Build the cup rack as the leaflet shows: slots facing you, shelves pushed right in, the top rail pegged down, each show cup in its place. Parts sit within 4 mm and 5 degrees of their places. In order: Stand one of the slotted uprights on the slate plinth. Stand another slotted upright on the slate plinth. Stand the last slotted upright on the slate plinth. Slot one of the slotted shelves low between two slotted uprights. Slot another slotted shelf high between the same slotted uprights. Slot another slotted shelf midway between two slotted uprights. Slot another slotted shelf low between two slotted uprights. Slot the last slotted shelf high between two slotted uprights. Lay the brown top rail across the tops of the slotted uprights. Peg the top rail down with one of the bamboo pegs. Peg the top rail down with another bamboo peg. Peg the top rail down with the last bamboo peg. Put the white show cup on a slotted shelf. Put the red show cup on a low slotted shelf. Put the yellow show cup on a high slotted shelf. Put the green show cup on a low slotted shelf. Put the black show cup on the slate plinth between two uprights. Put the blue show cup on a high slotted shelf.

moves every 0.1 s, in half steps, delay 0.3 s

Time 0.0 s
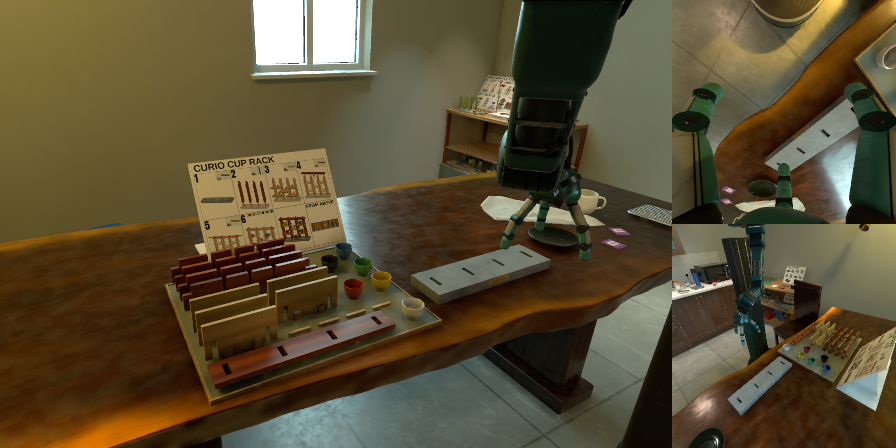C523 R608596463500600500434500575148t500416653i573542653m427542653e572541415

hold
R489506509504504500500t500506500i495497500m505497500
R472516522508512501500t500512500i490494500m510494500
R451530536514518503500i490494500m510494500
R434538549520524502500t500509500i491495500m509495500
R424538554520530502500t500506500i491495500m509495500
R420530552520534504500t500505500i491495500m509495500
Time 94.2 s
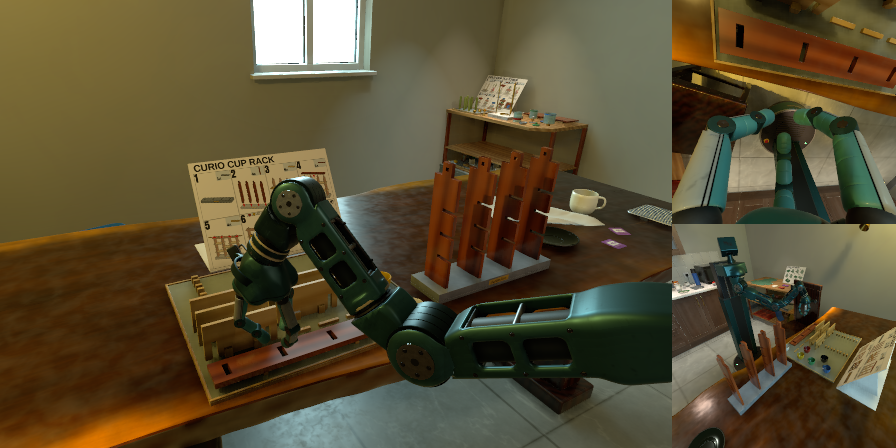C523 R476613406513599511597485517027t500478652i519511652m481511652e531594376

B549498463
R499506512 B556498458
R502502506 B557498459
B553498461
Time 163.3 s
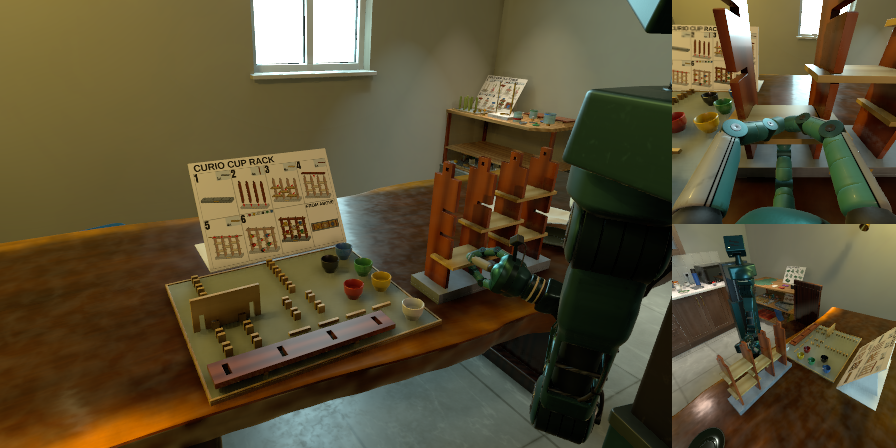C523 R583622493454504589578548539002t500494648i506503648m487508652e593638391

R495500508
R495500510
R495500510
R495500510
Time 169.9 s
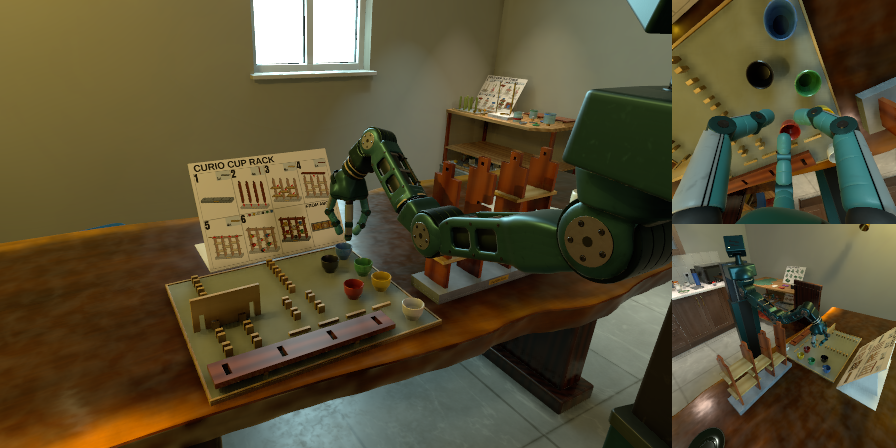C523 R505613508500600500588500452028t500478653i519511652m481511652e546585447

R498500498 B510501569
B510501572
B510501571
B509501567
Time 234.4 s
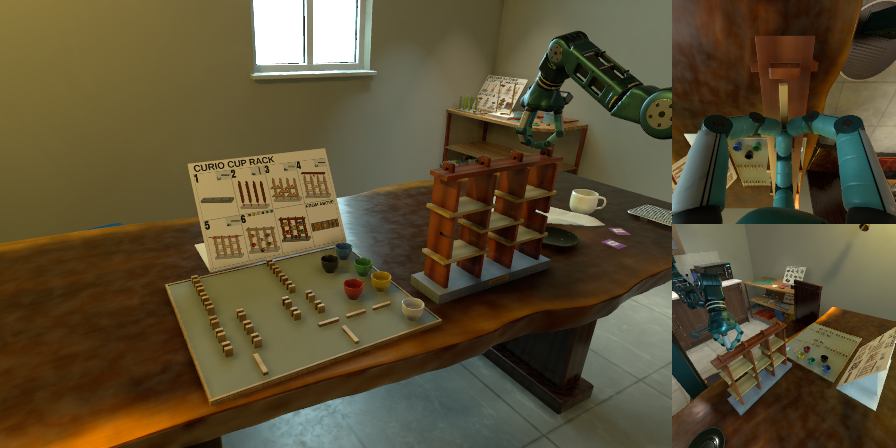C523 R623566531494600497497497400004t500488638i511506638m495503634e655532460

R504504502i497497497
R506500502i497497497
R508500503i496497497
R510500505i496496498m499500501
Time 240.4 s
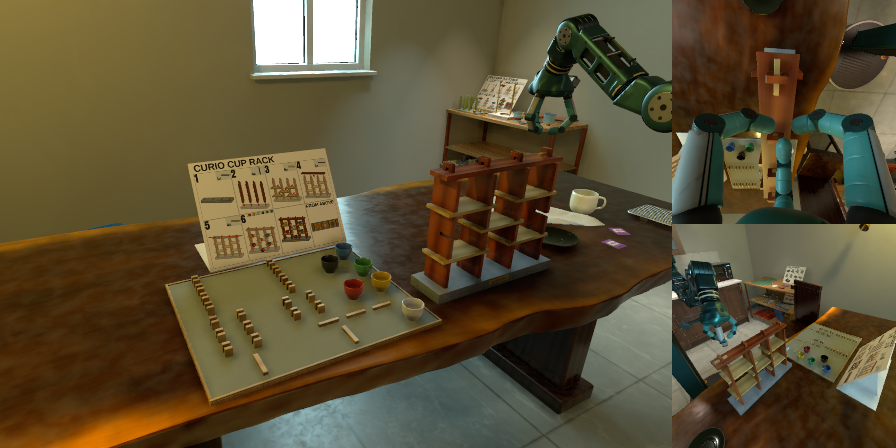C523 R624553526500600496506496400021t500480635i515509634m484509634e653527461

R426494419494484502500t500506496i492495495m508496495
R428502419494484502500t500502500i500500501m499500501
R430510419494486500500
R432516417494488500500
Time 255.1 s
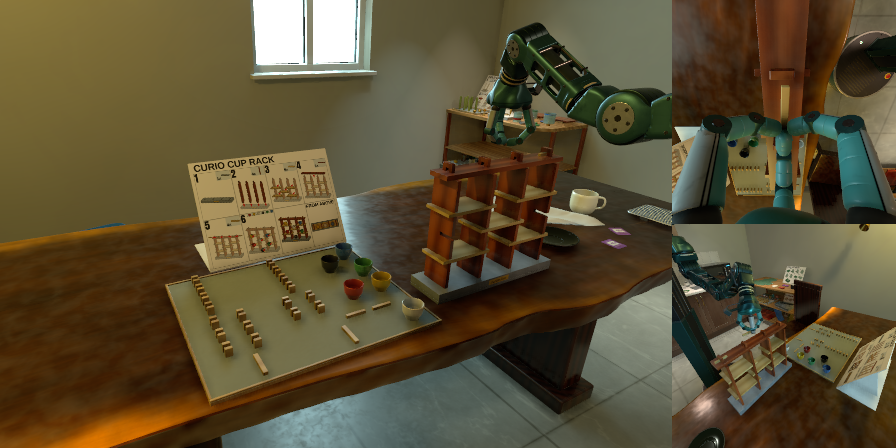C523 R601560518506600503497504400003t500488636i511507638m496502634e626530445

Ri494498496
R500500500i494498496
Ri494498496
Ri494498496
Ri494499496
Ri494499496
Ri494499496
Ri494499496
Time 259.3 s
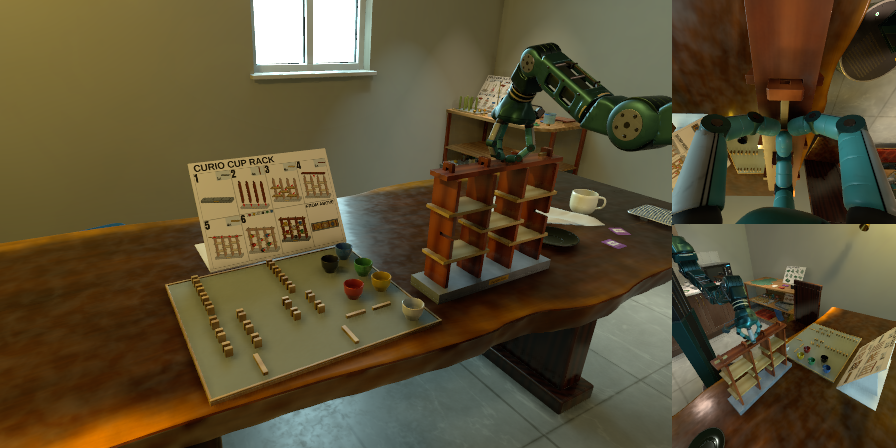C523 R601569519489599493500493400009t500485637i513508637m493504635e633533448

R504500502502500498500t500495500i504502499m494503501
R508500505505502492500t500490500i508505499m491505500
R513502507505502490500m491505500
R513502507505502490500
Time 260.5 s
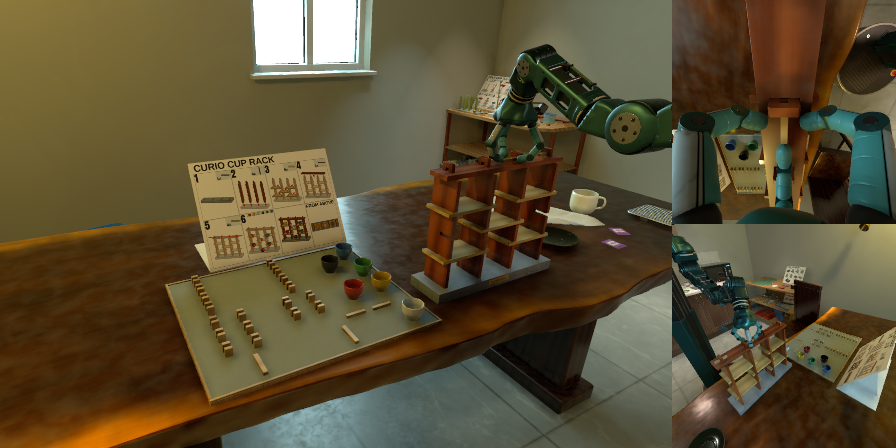C523 R606570521500600500498500400043t500470637i526515636m474515636e632534447

R504500502
R510500505
R517500509
R519500511
R519500511
R517500509
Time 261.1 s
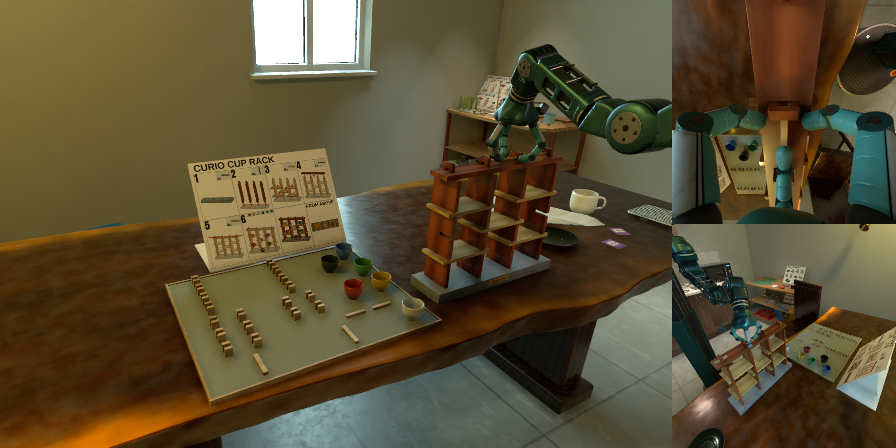C523 R607570522500600500498500400045t500469637i526515636m474515636e633534447

R513500507
R508498505
R506498502
hold
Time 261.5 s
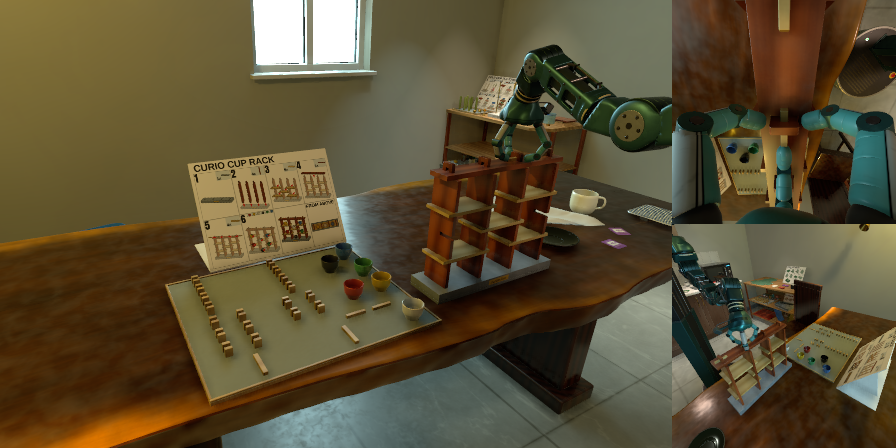C523 R611570524500600500498500400045t500469637i526515636m474515636e635533448

hold
R500500500
hold
hold
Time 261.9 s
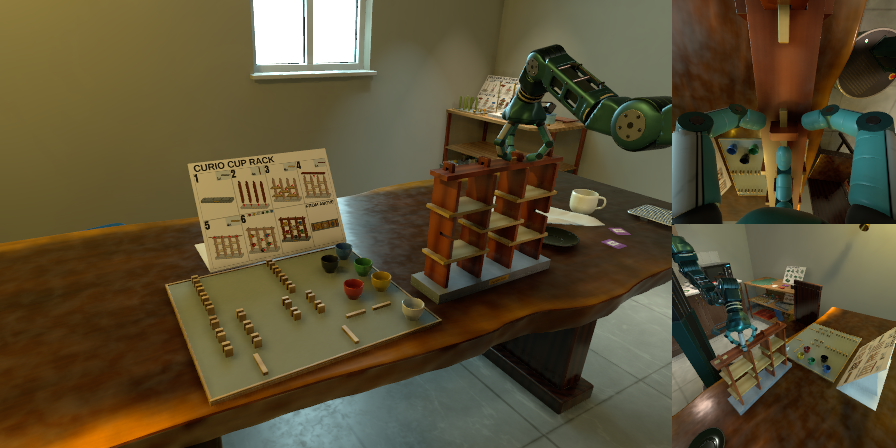C523 R612570525500600500498500400045t500469637i526515636m474515636e635533449

hold
R498480498
R494460496t500501500i498499500m502499500
R488444495t500506500i493496500m507496500
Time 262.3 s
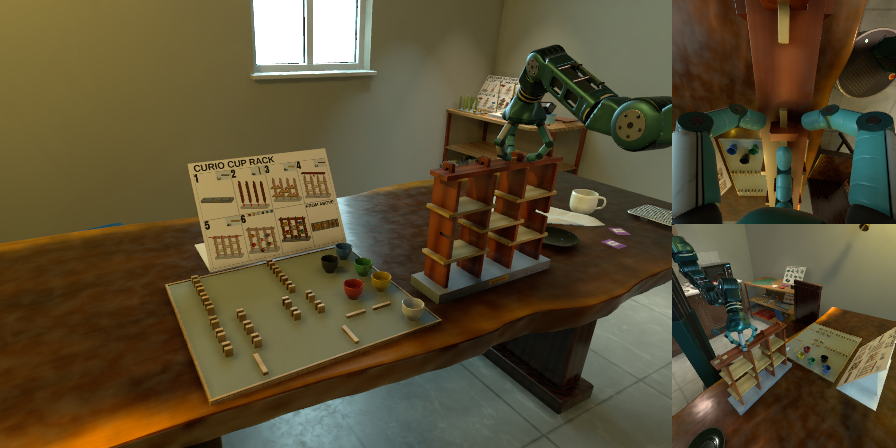C523 R612570525500600500498500400045t500469637i526515636m474515636e635533449

R477442490t500512500i490494500m510494500
R448448478502500500500t500512500i490494500m510494500
R419462464502500502500t500501498i497499498m503498498
R404472455502498502500t500506495i490494493m510494493
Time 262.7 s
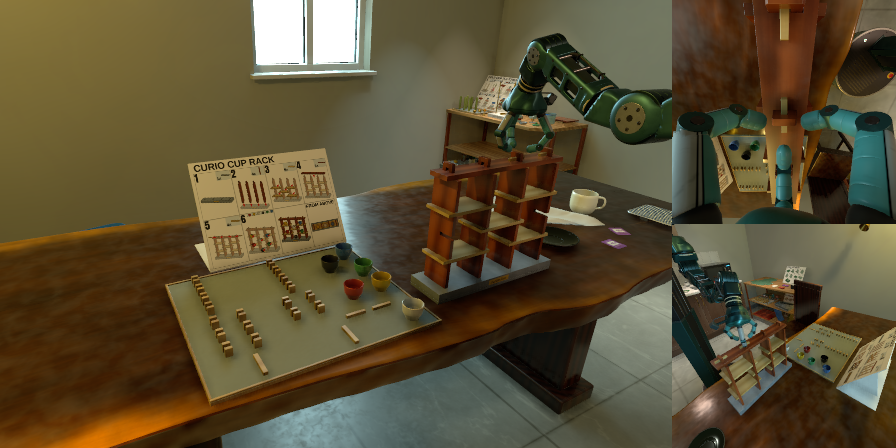C523 R610561524499600500498500400037t500473637i523513636m477513636e633527450

R400478453504496502500t500501500i498499500m502499500
R402486449504496504500t500502502
R406494445502498506500i503502503m497502503
R409506441502498504500t500505497i492496496m508496496
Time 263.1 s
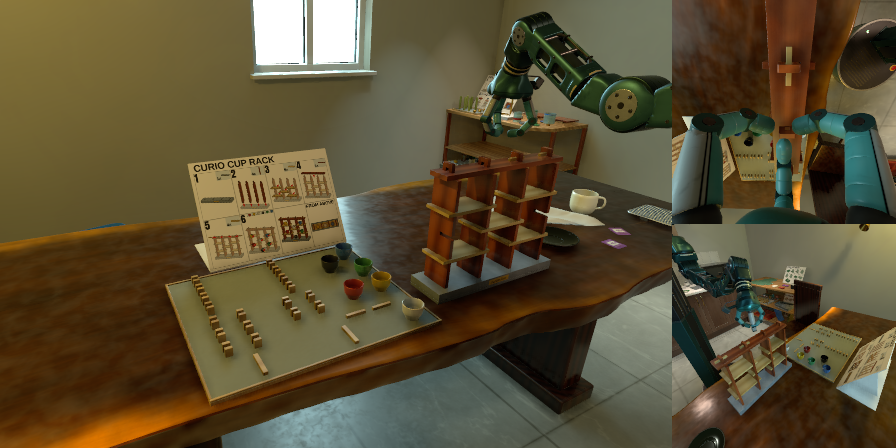C523 R593553516498600502499502400017t500481634i514508633m486508633e622524445

R409516439502496504500t500502500i500500501m500500501
R413528434t500504498i496498498m504498498
R421536432500496502500t500498502i504502503m496502503
R431550431i503502502m497502502
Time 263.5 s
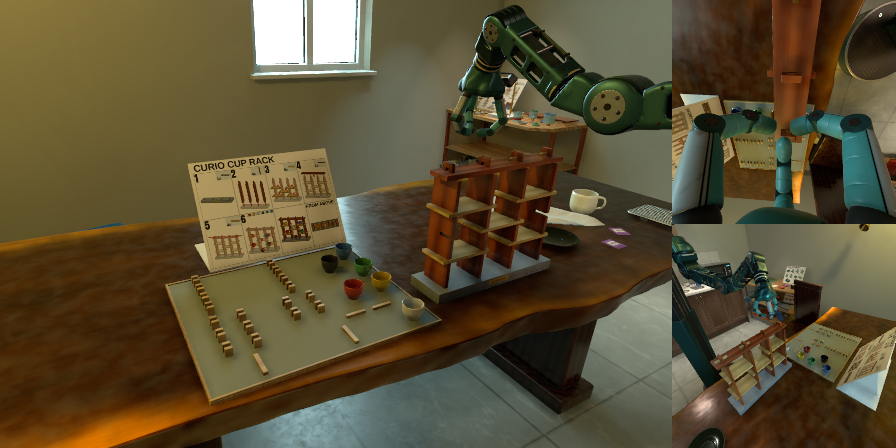C523 R573553504495600505501505400012t500484635i511507634m489507634e612525437

R439558432
R449570430498498500500
R457576431
R467582434498498498500
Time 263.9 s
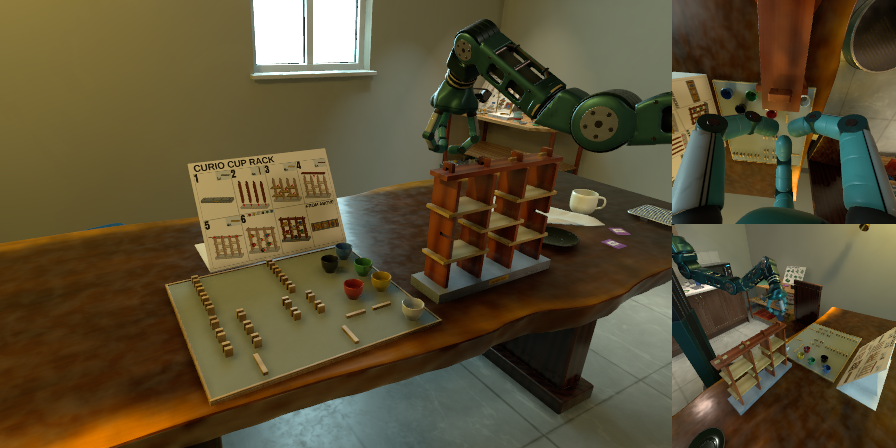C523 R556562490494600505503505400015t500483636i513508636m487508636e604532427

R473584436498498496500
R481588437498500496500
R489590437498500496500
R497592438498498496500
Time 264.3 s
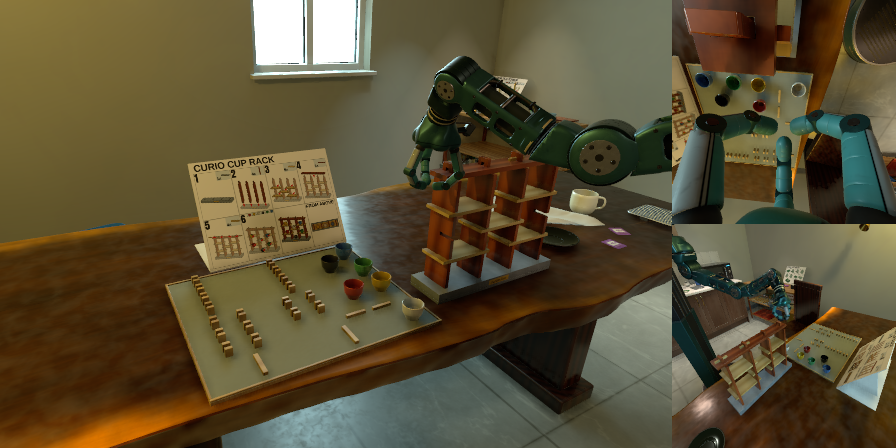C523 R548579475495600504504504400017t500483636i514508636m486508637e602543418

R501592438498498496500
R507594439498500496500
R512592441498500498500
R516592441498498498500
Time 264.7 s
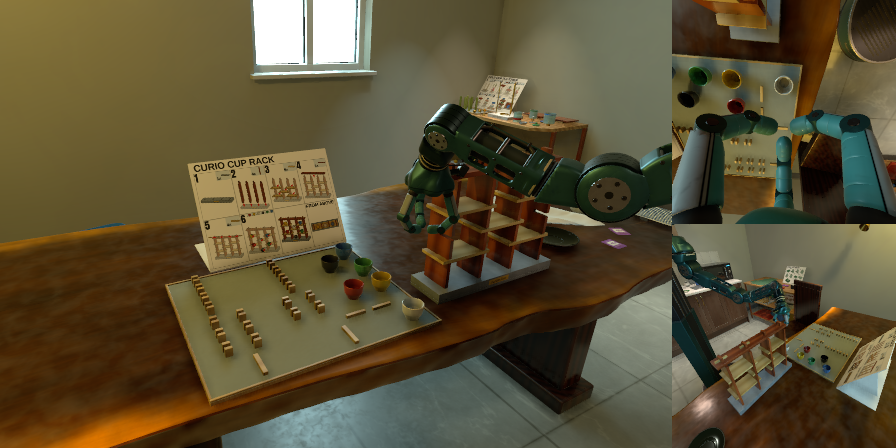C523 R546598462498600502505502400017t500483636i514508636m486508637e604555409

R518590441
R522586440
R522580444500498500500
R519564456
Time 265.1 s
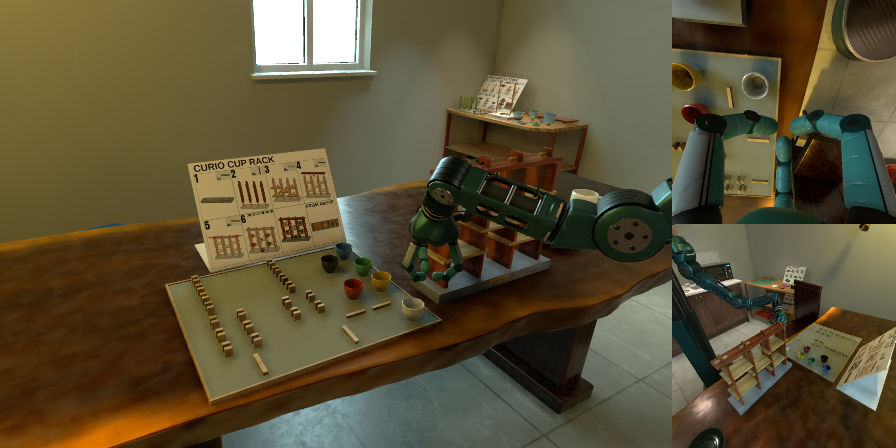C523 R548618449500600501506501400017t500483636i514508636m486508637e609566400

R514544469498498500500
R507522485
R502506496
hold
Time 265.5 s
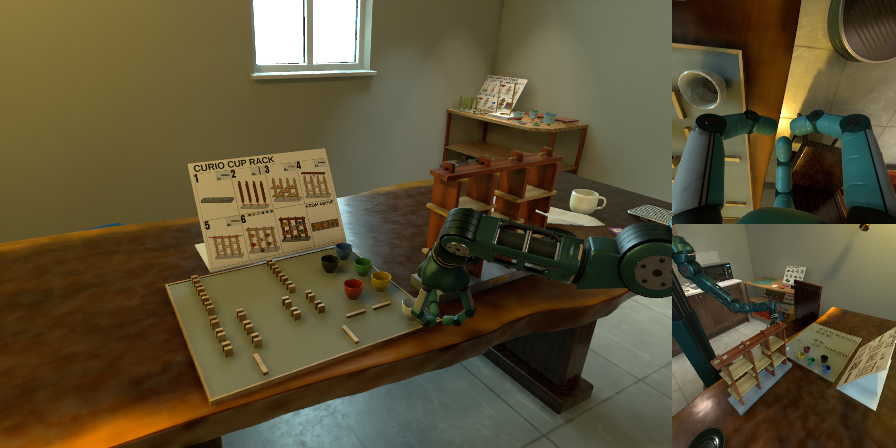C523 R552634438500600501507501400017t500483636i514508636m486508637e615573394

hold
R500500500 B503500499
B513500497
B526500493
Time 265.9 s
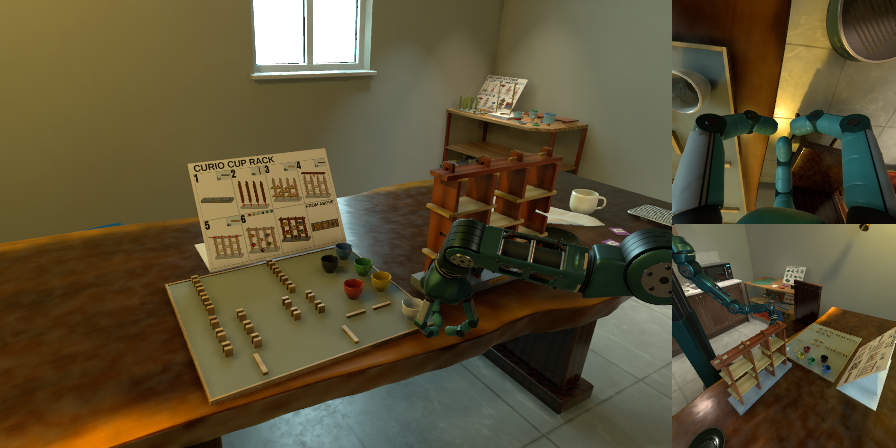C523 R553635437500600500507500400017t500483636i514508636m486508637e615574394

B539500490
B550499488
B558499486
B562499485
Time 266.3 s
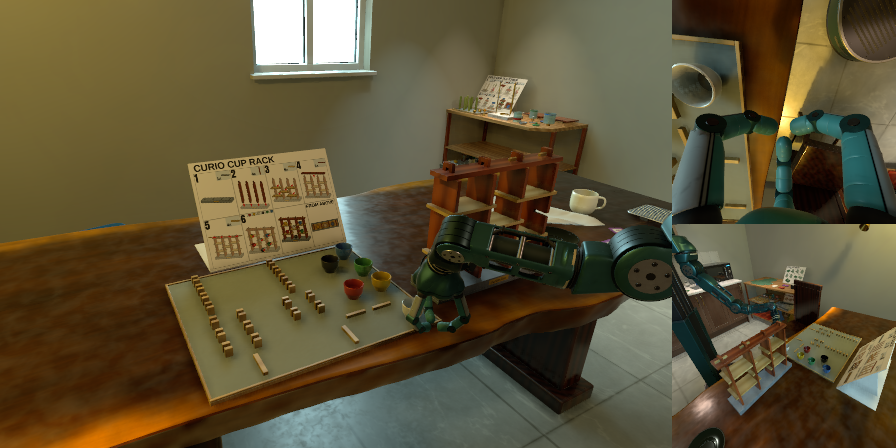C523 R545635441500600500505500400017t500483636i514508636m486508637e606574397

B562499485
B559499485
B554499486
B546500489
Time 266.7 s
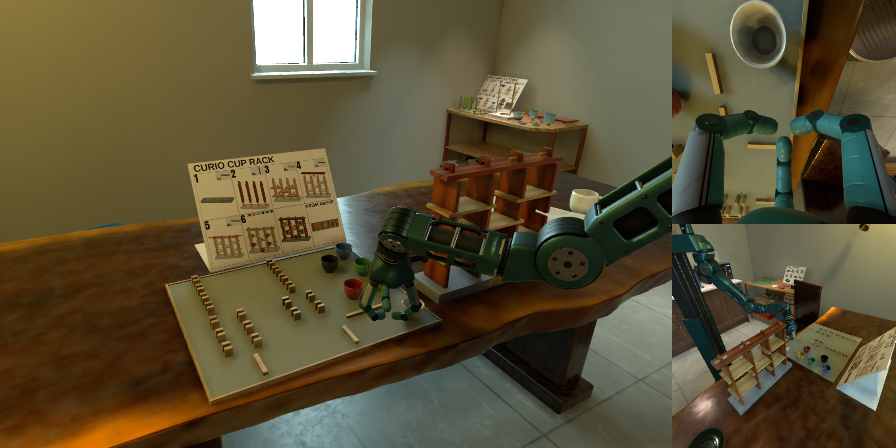C523 R523636454500600500501500400017t500483636i514508636m486508637e582574407

B534500492
B520500494
hold
hold
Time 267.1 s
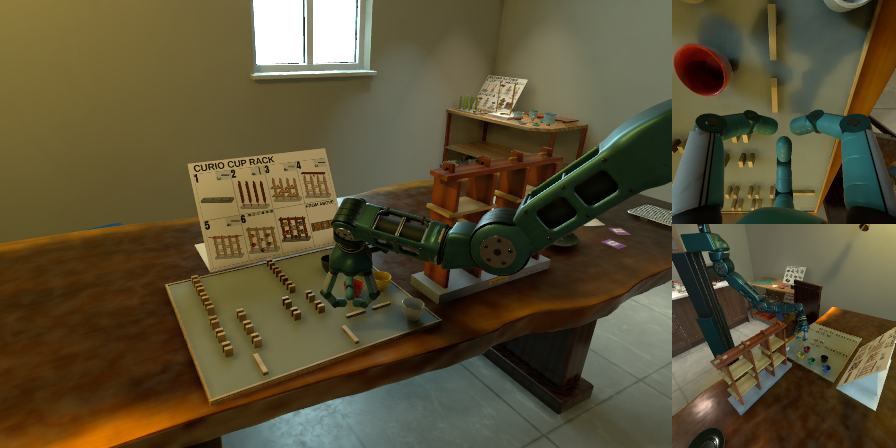C523 R505636464501600500498500400017t500483636i514508636m486508637e564574414

hold
hold
hold
hold
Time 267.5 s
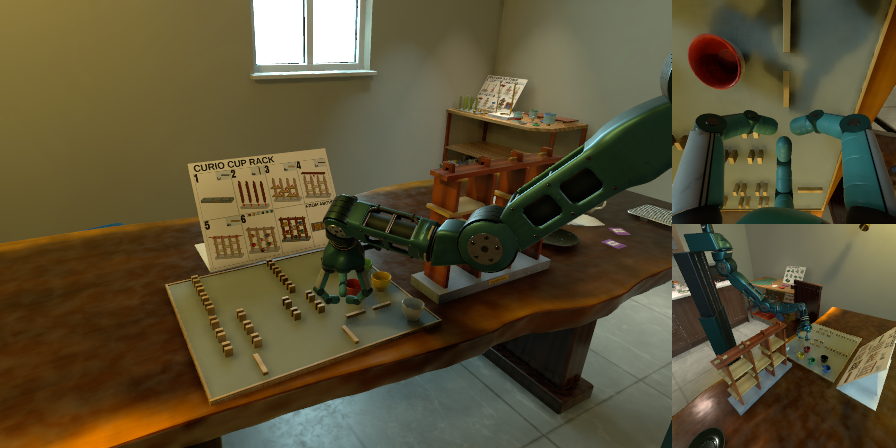C523 R505635464500600500497500400017t500483636i514508636m486508637e562574415

hold
hold
hold
hold
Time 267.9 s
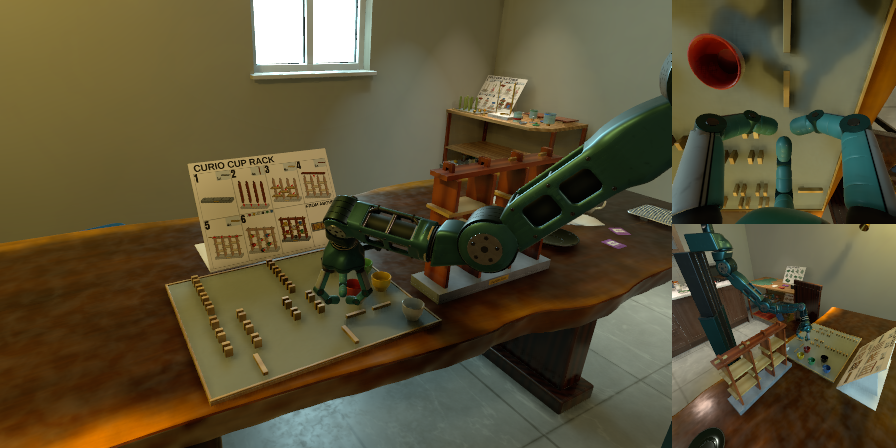C523 R505636465500600500497500400017t500483636i514508636m486508637e562574415

hold
hold
hold
hold
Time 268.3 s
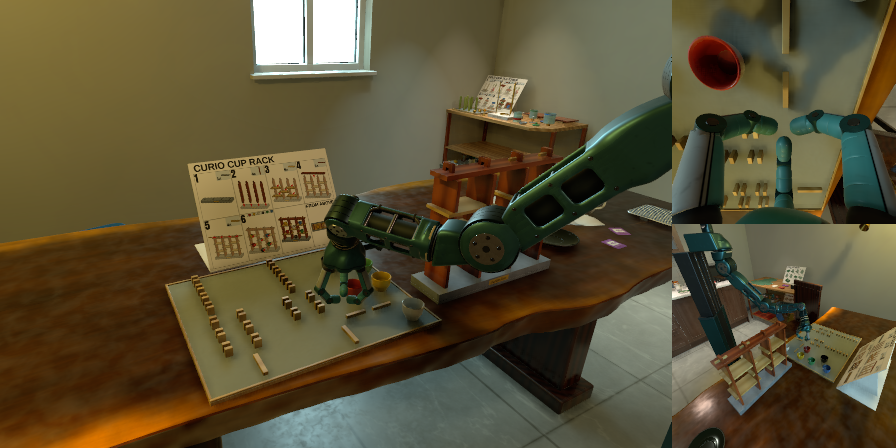C523 R505635465500600500497500400017t500483636i514508636m486508637e562574415

hold
R502510500500494500500
R506518500500488500500
R508526499500484500500
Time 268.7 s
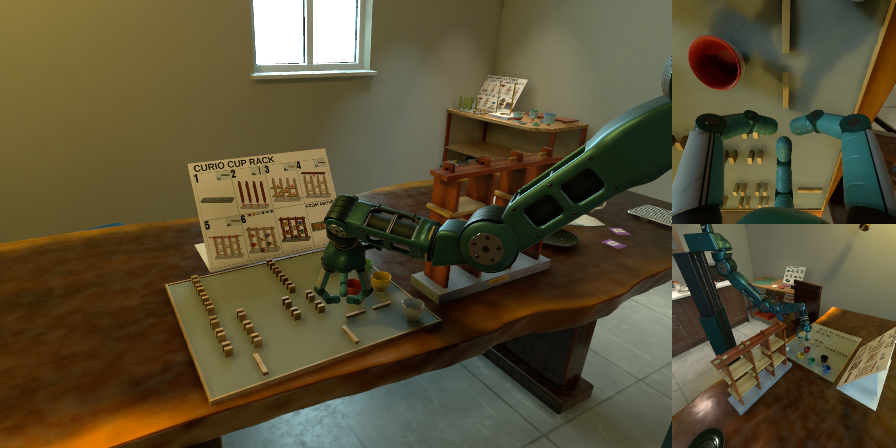C523 R505635465500600500497500400017t500483636i514508636m486508637e562574415

R508530499500484500500
R506530500500490500500
R502528500
R500526500
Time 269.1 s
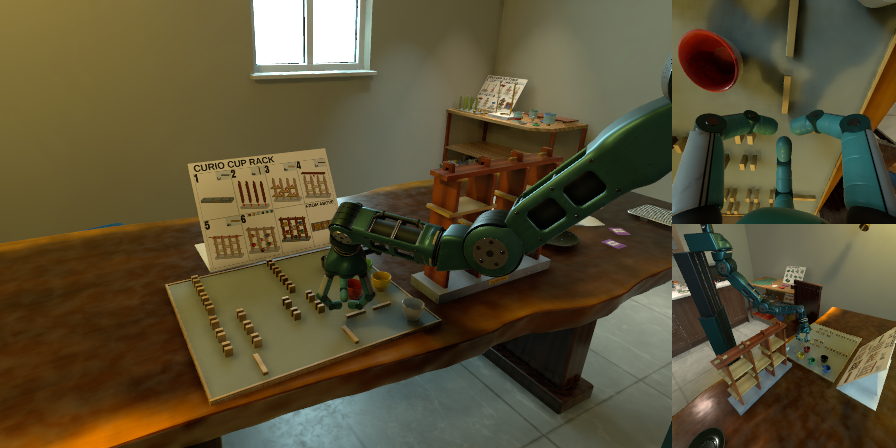C523 R506641464500600500507500400017t500483636i514508636m486508637e565576415

R500522500
R500514500
hold
hold
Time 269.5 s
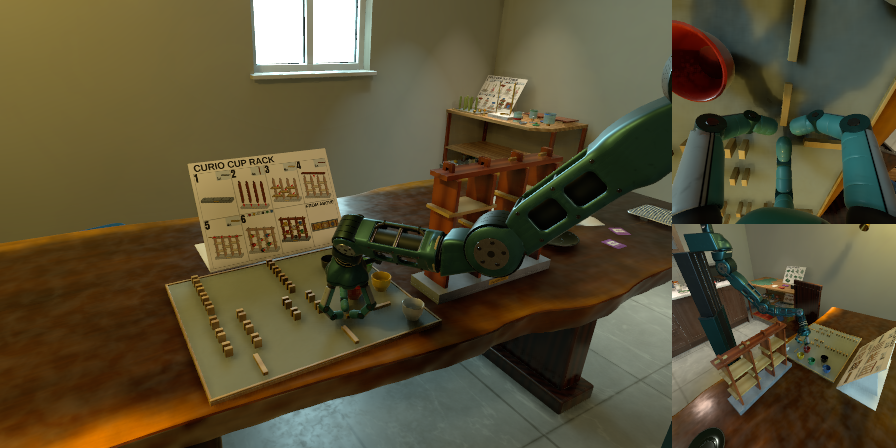C523 R507646464500600500509500400017t500483636i514508636m486508637e564575415

Rt500503500i498499500m502499500
Rt500505500i496498500m504497500
Rt500505500i496497500
Rt500505500i496497500m505497500
Rt500502500i498499500m505497500
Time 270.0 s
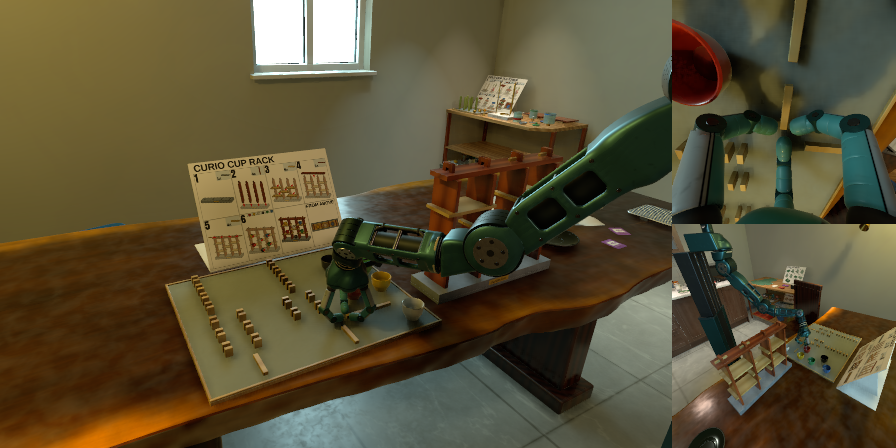C523 R507647464500600500509500400015t500484636i514508637m486508637e564575415

Rt500499500i500500499
Rm505497500
Rt500502499i497498498m501499499
Rt500505498i494497497m503498497
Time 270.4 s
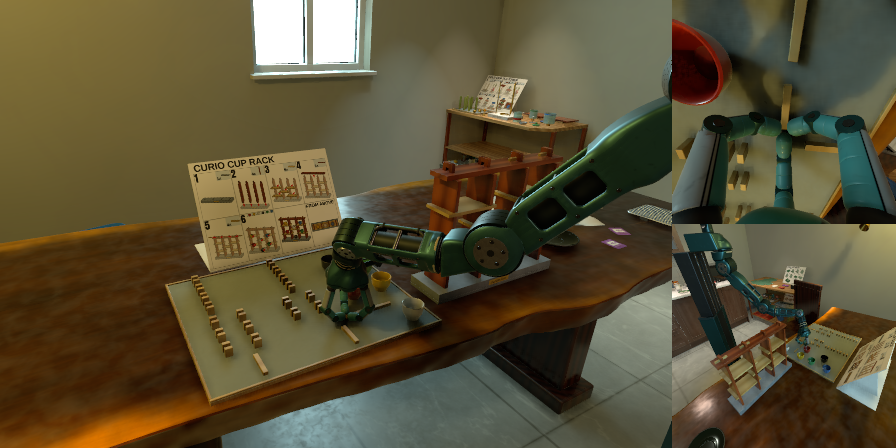C523 R507647464500600500509500400007t500488637i512507638m492505637e564575415

hold
R500498500t500505497
R500484500i494497496
R500466500
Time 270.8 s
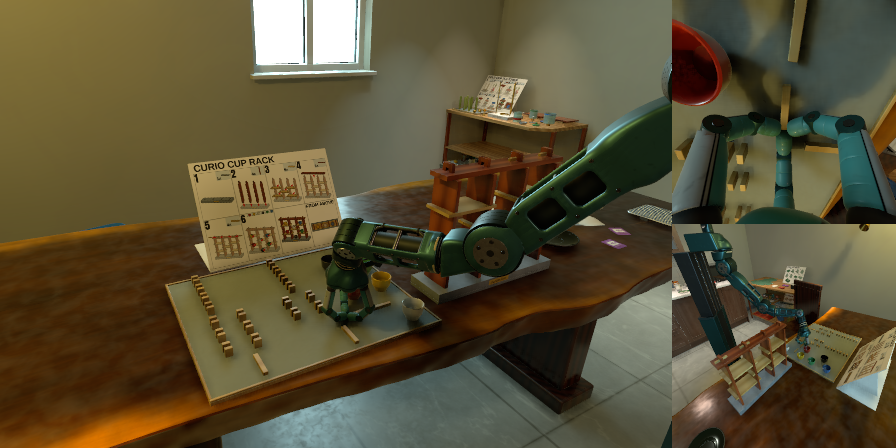C523 R507647464500600500509500400004t500487637i511506637m495503635e564575415

R500448500
R502438504
R505424520500500498500
R511412535500500496500
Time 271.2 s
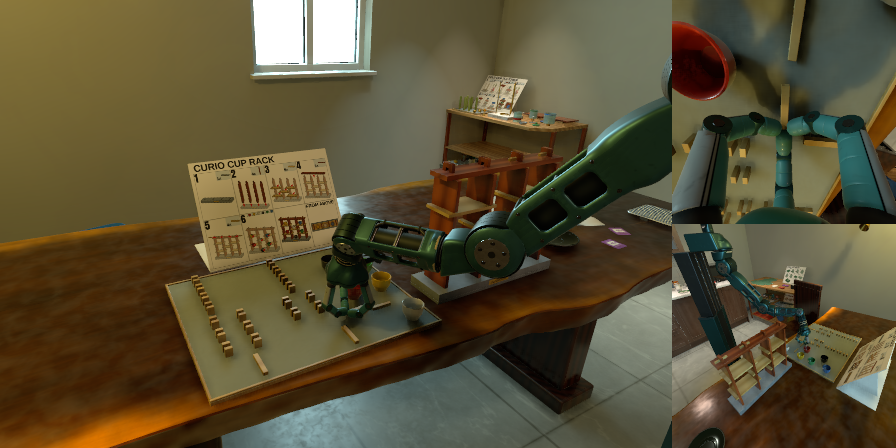C523 R507642464500600500509500400003t500488637i511507637m496502635e565576414

R513408545500500496500
R520410549500500496500
R522410552500502496500
R524410552500502496500
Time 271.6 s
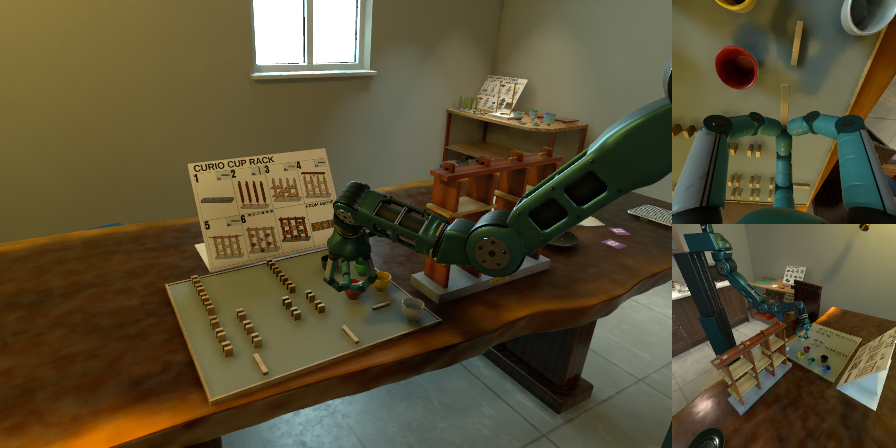C523 R508625469501600500509500400003t500488637i511507637m496502635e565574418

R526412550500500496500
R528412548
R532412546502500498500
R534410546
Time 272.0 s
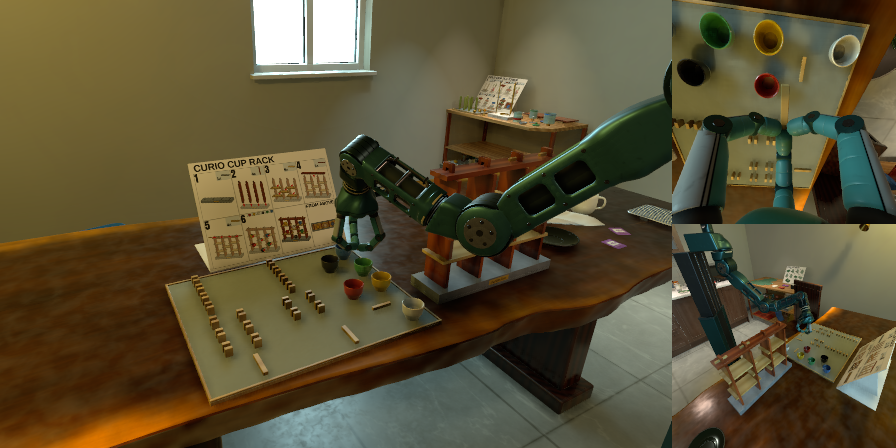C523 R513605480504600500508500400003t500488637i511507637m496502635e562568426

R534410546502500498500
R533410544
R535410539502500498500
R537410539
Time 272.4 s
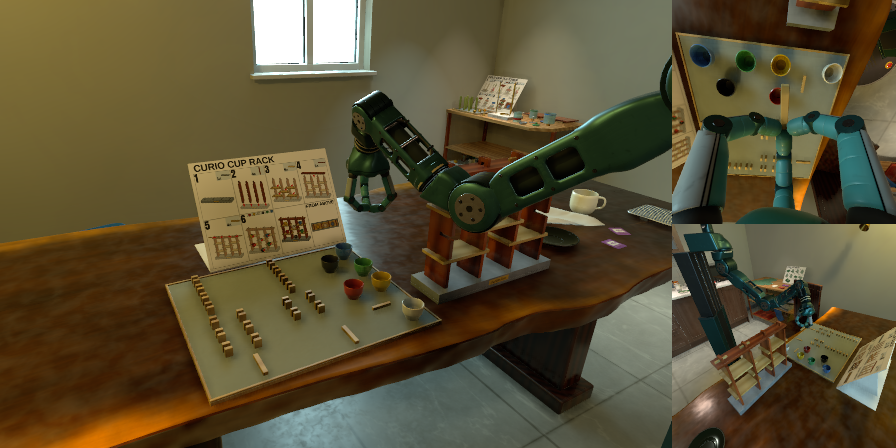C523 R520586490505600501508501400003t500488637i511507637m496502635e561561435

R537414535502498500500
R534422532502498500500
R528440524
R519458517502500498500
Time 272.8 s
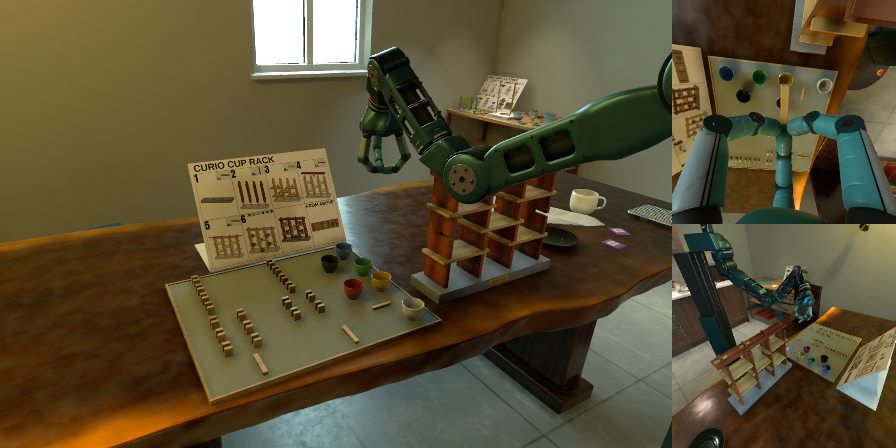C523 R528567499506600503508502400003t500488637i511507637m496502635e561551444

R511480507
R502494502
hold
hold
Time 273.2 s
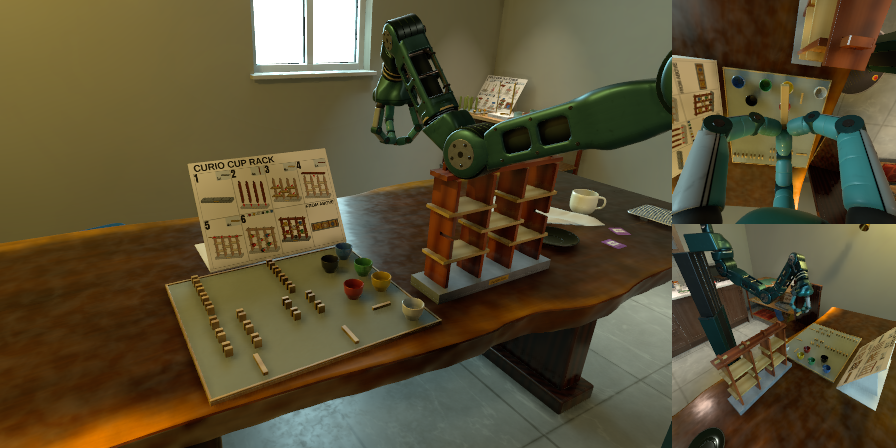C523 R533555504506600504509503400003t500488637i511507637m496502635e561545448

B499500499
B491500495
B476500486
R506496498500500502500 B461501478
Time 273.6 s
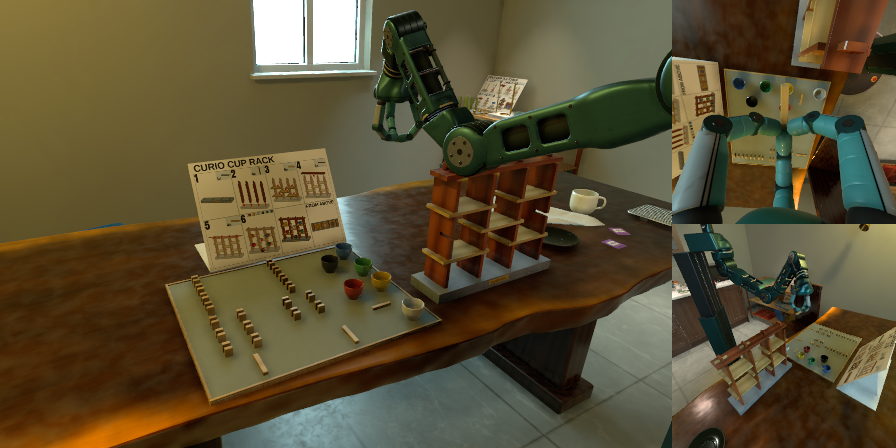C523 R533555504506600504509504400003t500488637i511507637m496502635e561545448

R516492497 B452501472
B449501472
B454501475
B466501480
